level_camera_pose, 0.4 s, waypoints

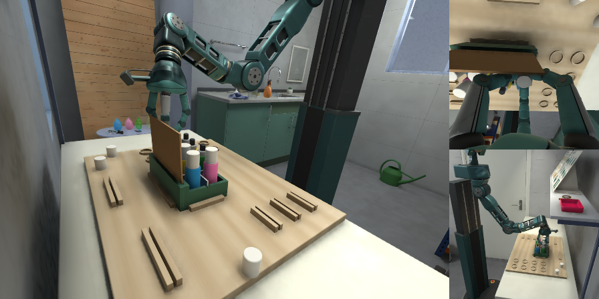R -135 150 519, -2 100 0, -14 0 99, 27, tips 0 -22 152, 19 11 152, -19 11 153. Base. Camera 1158, 3 35 94, 100 -8 0
R466538380498600500486500599027t500500500i500500500m500500500 B500500500

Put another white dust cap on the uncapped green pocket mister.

R474523368497600500486500599033t500498500i502501500m498501500
